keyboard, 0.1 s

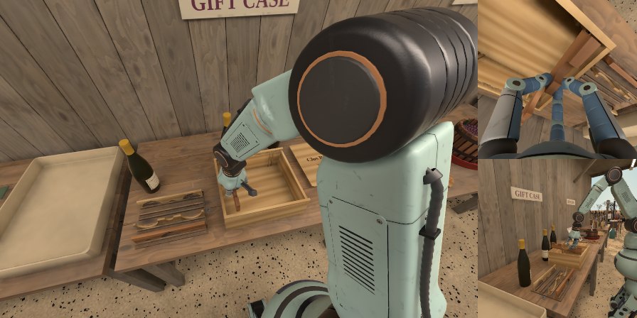R -25 591 373, -3 98 18, -96 2 -28, 6, tips 0 -18 146, 2 5 144, -8 5 143. Base. Camera 1563, 0 75 66, 100 0 0

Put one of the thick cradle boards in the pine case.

> d1 f1 w1 z10
